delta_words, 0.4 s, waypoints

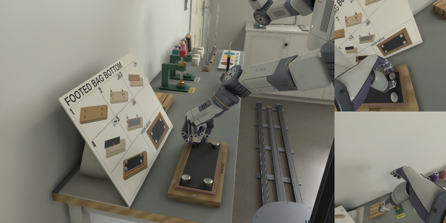R 119 56 1393, -53 57 -62, -71 11 70, 96, tips 15 -12 123, 21 106 124, 4 106 125, -13 107 122, -28 104 102. L 100 471 790, 0 100 0, 100 0 3, 24, tips 14 -27 124, 24 -67 126, 7 -66 125, -10 -40 66, -22 -39 59. Base. Camera 515, 1 43 90, 100 -2 0

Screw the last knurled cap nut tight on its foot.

R left 1 tipaway 0 L left 1 down 1 away 1 ccw 55 close 1t500499500i500500500m500501500r500500500l501500499
